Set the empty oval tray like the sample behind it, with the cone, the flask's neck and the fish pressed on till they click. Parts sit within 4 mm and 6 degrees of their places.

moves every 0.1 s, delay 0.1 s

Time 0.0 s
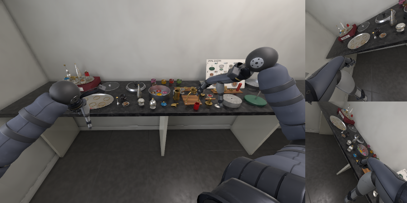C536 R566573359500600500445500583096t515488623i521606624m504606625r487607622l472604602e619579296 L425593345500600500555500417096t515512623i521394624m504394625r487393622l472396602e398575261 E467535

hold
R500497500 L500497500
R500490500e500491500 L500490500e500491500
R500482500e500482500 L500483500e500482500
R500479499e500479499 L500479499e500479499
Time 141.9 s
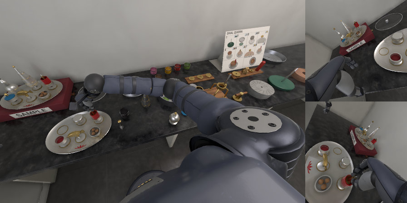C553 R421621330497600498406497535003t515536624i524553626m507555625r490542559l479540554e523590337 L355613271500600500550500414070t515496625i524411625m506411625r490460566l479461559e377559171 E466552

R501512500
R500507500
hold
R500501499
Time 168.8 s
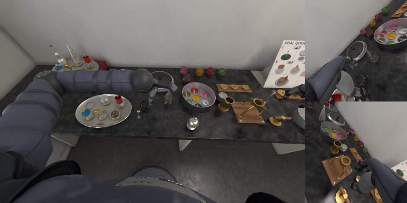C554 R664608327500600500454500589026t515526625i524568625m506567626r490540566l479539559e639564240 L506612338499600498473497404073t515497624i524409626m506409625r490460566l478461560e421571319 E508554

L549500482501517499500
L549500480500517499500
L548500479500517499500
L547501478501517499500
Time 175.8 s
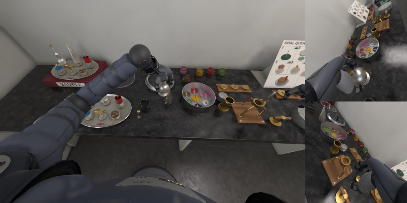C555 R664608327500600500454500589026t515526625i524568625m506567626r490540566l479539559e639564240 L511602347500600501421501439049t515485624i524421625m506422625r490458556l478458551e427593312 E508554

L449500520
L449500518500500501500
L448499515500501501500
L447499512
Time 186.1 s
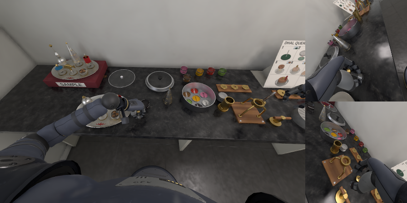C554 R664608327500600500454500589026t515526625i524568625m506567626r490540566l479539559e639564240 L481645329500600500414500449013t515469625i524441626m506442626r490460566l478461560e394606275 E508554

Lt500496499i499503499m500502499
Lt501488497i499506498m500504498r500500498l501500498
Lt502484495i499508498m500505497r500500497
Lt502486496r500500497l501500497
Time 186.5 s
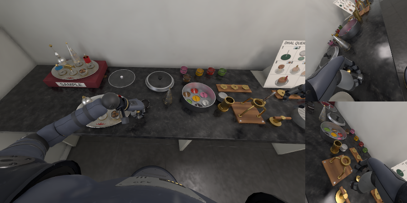C554 R664608327500600500454500589026t515526625i524568625m506567626r490540566l479539559e639564240 L481645329500600500414500449011t515468625i524443626m506442626r490460565l479461558e394606275 E508554

Lt502486496i498507498m499507497r500500497
Lt502486496m499508496r500500497l501500498
L500499500i498508497r500500497l500500498
L499491500t502484495m500508496r500500497l500500498
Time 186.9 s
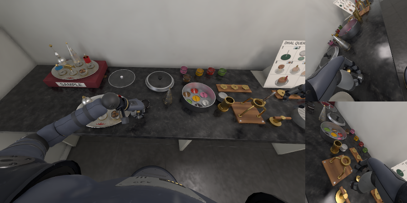C554 R664608327500600500454500589026t515526625i524568625m506567626r490540566l479539559e639564240 L481644329500600500414500449010t515468625i524443626m506442626r490460562l479461556e394606275 E508554

L496482501500498500500t502483495i498509497l500500498
L489475503500492500500i498508497r500499497l500499498
L481473505500486500500l500499498
L477472506500484500500
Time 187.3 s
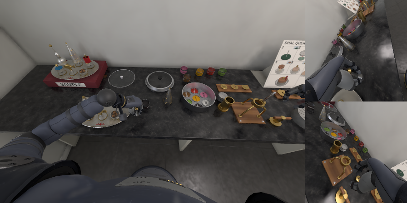C555 R664608327500600500454500589026t515526625i524568625m506567626r490540566l479539559e639564239 L477635330500600500420500439010t515468625i524444626m506442626r490459558l479460553e391602275 E508554

L475473506500483500500m499509496r500499499l500499499
L475473506500482500500
L475474506500482500500
L475475507500482501500t503484495i498509497m500509495r499499499l500499499
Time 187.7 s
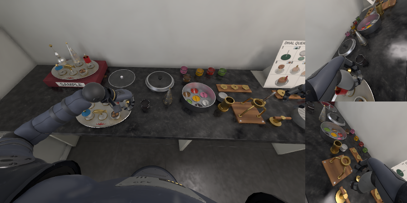C555 R664608327500600500454500589026t515526625i524568625m506567626r490540566l479539559e639564240 L466623333501600500439501421010t514467625i524444626m505442626r490458557l478459552e385597273 E508554

L474478507500482501500
L473481507500482500500
L471484507500483500500
L469490508500483500500
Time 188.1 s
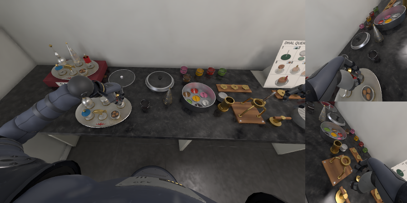C555 R664608327500600500454500589026t515526625i524568625m506567626r490540566l479539559e639564240 L456616335500600500459501409010t515468625i524444626m506442626r490458556l478458551e381593272 E508554

L467496509500482500500
L466499509500482500500
L466499509500482501500
L466500509500482501500
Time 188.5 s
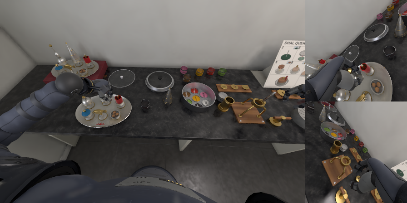C555 R664608327500600500454500589026t515526625i524568625m506567626r490540566l479539559e639564240 L442614339500600501485501401010t515468625i524444626m506442626r490458556l478458551e376587267 E508554

L466500509500482500500
L466500509500483500500
L466500509500483500500
L466500508500482500500
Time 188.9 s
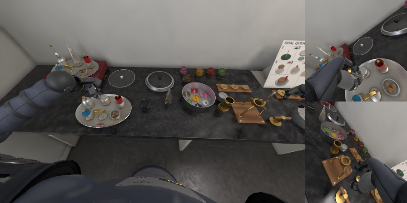C554 R664608327500600500454500589026t515526625i524568625m506567626r490540566l479539559e639564240 L427614343500600500511500401010t515468625i524444626m506442626r490458556l478458551e373582263 E508554

L466500508500482501500
L467500509500482501500
L467500509500482500500
L468503508500483500500
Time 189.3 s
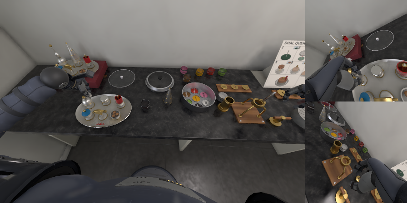C554 R664608327500600500454500589026t515526625i524568625m506567626r490540566l479539559e639564240 L413614346500600500537500407010t515468625i524444626m506442626r490458556l478458551e371580261 E508554

L471506507500485501500
L480508505500489501500
L488508503500493500500
L494505502500496500500
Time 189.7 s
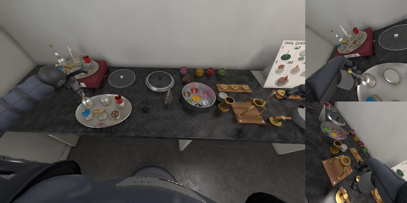C555 R664608327500600500454500589026t515526625i524568625m506567626r490540566l479539559e639564239 L401617349500600500556500417010t515468625i524444626m506442626r490458556l478458551e372581260 E508554

L498502501
hold
hold
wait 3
L500501499502500499500
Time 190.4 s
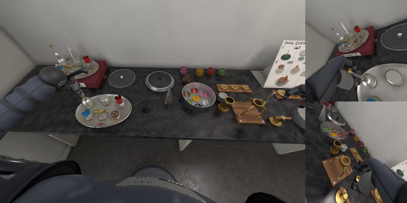C555 R664608327500600500454500589026t515526625i524568625m506567626r490540566l479539559e639564240 L401617349500600500557500418010t515468625i524444626m506442626r490458556l478458551e372582261 E508554

L500502498504500498500
L499504497503500498500
L499505498502500498500
L500507499
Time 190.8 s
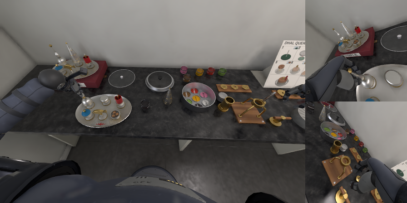C554 R664608327500600500454500589026t515526625i524568625m506567626r490540566l479539559e639564240 L401618349502600504557502418010t515468625i524444626m506442626r490458556l478458551e371581258 E508554

L501509500
L500506500
L500503500
hold
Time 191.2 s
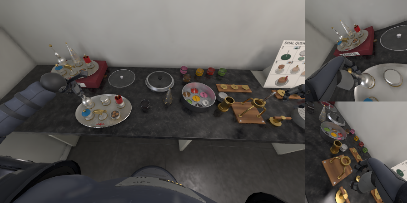C555 R664608327500600500454500589026t515526625i524568625m506567626r490540566l479539559e639564239 L401622349503600505557502418010t515468625i524444626m506442626r490458556l478458551e372583256 E508554

hold
hold
L500505500
L500509500
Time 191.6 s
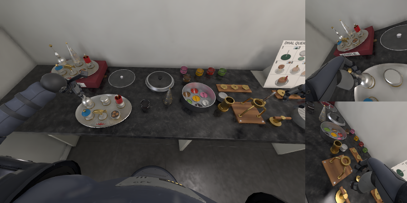C555 R664608327500600500454500589026t515526625i524568625m506567626r490540566l479539559e639564240 L401622349503600505557503418010t515468625i524444626m506442626r490458556l478458551e372583256 E508554

L500512499499500499500t503484495i498510496m500510495r500499500
L500516499t504482494
L500520500497500499500
L500523499t502481494m500509496
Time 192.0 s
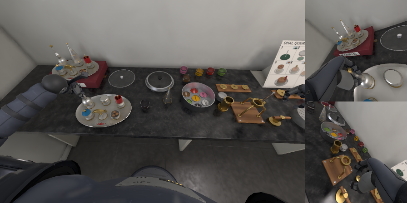C554 R664608328500600500454500589026t515526625i524568625m506567626r490540566l479539559e639564241 L400623350503600506557503418010t515469625i524444625m506443625r490457556l478458551e372584258 E508554

L500523499
L500523499497500498500
hold
hold
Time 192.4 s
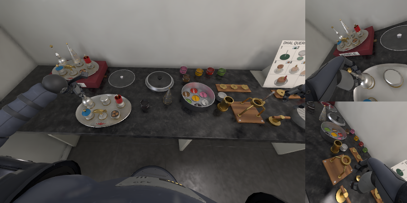C554 R664608328500600500454500589026t515526625i524568625m506567626r490540566l479539559e638564241 L400623351504600506557503418010t515468624i525444625m507442625r490457556l478458551e372584258 E508554

L500517499497500500500
L500510499498500500500
L500504500499500500500
L500499499
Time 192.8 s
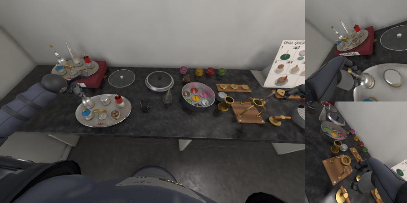C554 R664608328500600500454500589026t515526625i524568625m506567626r490540566l479539559e639564240 L400623349504600506557503418010t514468624i525444625m507442626r490457556l478458551e372584257 E508554

L500496499
L501495500
L501495500501500501500
L500497499
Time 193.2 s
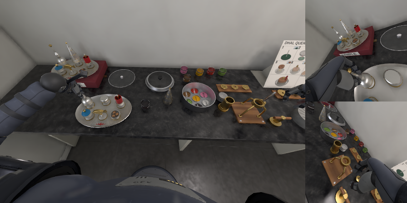C555 R664608327500600500454500589026t515526625i524568625m506567626r490540566l479539559e639564239 L401621349503600505557502418010t514467624i525444625m507441626r490457556l478458551e372583256 E508554

hold
hold
L500499500
hold
hold
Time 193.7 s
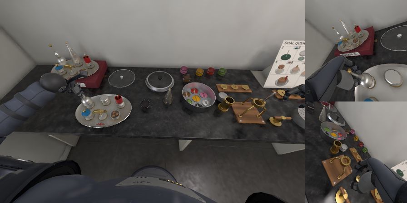C555 R664608327500600500454500589026t515526625i524568625m506567626r490540566l479539559e639564239 L401621349503600505557503418010t514467624i525444625m507441626r490457556l478458551e372583256 E508554

hold
L500500501
L500501502500500501500
L501503502
L501503500
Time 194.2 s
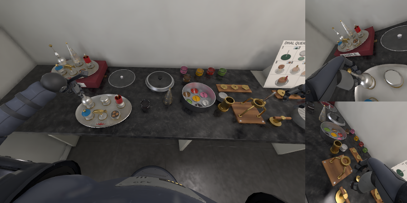C555 R664608327500600500454500589026t515526625i524568625m506567626r490540566l479539559e639564239 L401622349502600505557503418010t514467624i525444625m507441626r490457556l478458551e372583257 E508554

L500502499
hold
L500500500
hold
Lt504482494m498511495
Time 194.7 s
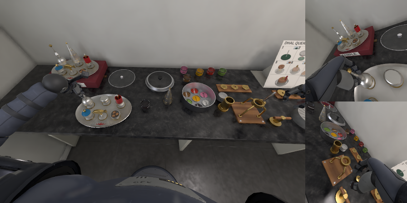C554 R664608327500600500454500589026t515526625i524568625m506567626r490540566l479539559e639564240 L401622349502600505557503418010t514467624i525444625m507441626r490457556l478458551e372584257 E508554

hold
hold
hold
hold
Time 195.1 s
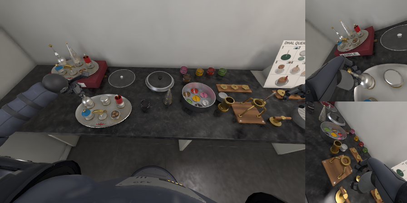C555 R664608327500600500454500589026t515526625i524568625m506567626r490540566l479539559e639564240 L401622349502600506557503418009t514467624i524444625m505442626r490457556l478458551e372584257 E508554

Lt502491498i499505499m500505498
Lt499500500i500501500m501500500
Lt500501500i500499500m500498500
Lt500502500i500497500m500497500
Lt500503500i500496500m499496500
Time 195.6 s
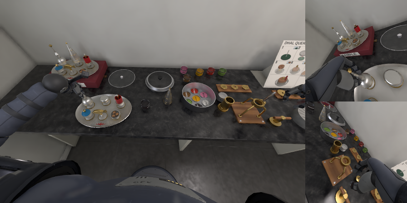C554 R664608327500600500454500589026t515526625i524568625m506567626r490540566l479539559e639564240 L401622349502600506557504418013t514469625i525443626m506441626r490457556l478458551e372584257 E508554

Lt501507500i500490500m500491500r500501502l500501501
Lt501514499i499483499m500485499r500500504l501502505
Lt501519499i499479499m501480499r500500504l500501503
Lt500513500r500501503l501501505
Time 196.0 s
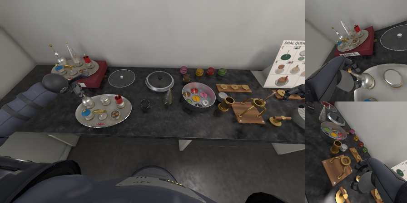C555 R664608327500600500454500589026t515526625i524568625m506567626r490540566l479539559e639564240 L401622349502600505557503418030t515477625i525432626m505431626r490458558l478459553e372584257 E508554

Li500492500r500503504l500500503
Lr500502504l500500502
Lr500501503l500500502
Lr500500502
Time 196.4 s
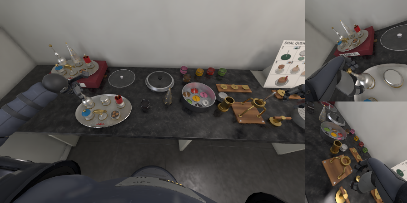C555 R664608327500600500454500589026t515526625i524568625m506567626r490540566l479539559e639564240 L401622349502600505557503418058t515490625i524417625m506417625r490460564l478460558e372584257 E508554

Lr500500502
Ll501501501
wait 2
L500499500
L500494500
L500486500
